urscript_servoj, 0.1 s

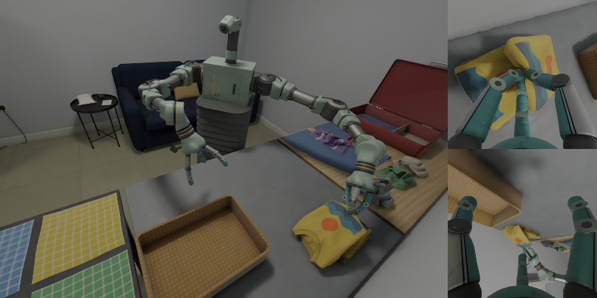R joints 87 13 -80 68 -105 82 58, 611 67 985, 8 52 -85, -88 43 18, 142, tips 0 -82 147, 71 41 147, -71 41 146. L joints 75 73 -79 60 -85 54 -73, 594 626 929, 66 -11 -74, 58 -55 60, 0, tips 0 14 146, 6 0 149, -3 -3 148. Torso joints 340. Base. Camera 1117 225 1492, -78 -15 -61, -25 96 8
servoj([1.5254, 0.2189, -1.3902, 1.1833, -1.8315, 1.4332, 1.0133]) # right
rq_move(0) # right
set_thumb([0.000, -0.082, 0.147]) # right
set_index([0.071, 0.041, 0.147]) # right
set_middle([-0.071, 0.041, 0.146]) # right
servoj([1.3092, 1.2770, -1.3822, 1.0493, -1.4860, 0.9506, -1.2792]) # left
rq_move(255) # left
set_thumb([0.000, 0.014, 0.146]) # left
set_index([0.006, 0.000, 0.149]) # left
set_middle([-0.003, -0.003, 0.148]) # left
set_torso([0.340])
set_base([0.000, 0.000, 0.0000])

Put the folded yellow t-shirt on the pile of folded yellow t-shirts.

set_index([0.071, 0.040, 0.147]) # right
set_middle([-0.070, 0.041, 0.147]) # right
servoj([1.2575, 1.2953, -1.3569, 1.0327, -1.4022, 0.9247, -1.3442]) # left
rq_move(169) # left
set_thumb([0.000, -0.016, 0.126]) # left
set_index([-0.035, 0.020, 0.108]) # left
set_middle([0.034, 0.020, 0.108]) # left
